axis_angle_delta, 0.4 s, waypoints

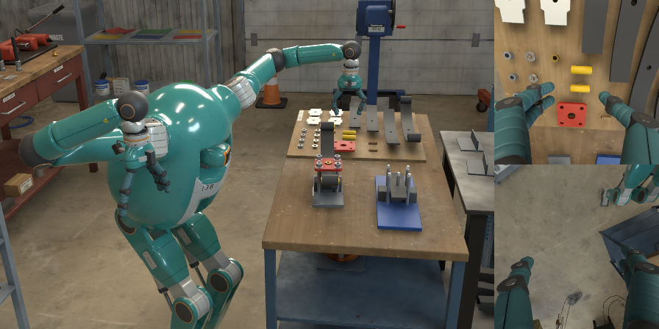R 269 -459 232, 0 0 -100, 0 100 0, 126, tips 0 -75 146, 12 74 147, -12 74 147. L 325 630 125, -2 -1 -100, 92 39 -2, 67, tips 0 42 145, 12 -41 147, -12 -41 147. Base. Camera 1183 -1379 886, -50 76 -41, 84 54 -4

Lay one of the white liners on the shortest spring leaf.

right position: 0.0 0.0 0.0; index: 0.0 0.0 0.0
left position: -10.5 12.1 -4.2; rotation: 0.79 0.61 0.08 0.6; gripper: 6.7; thumb: 0.0 0.0 0.0; index: 0.0 0.0 0.0; middle: 0.0 0.0 0.0
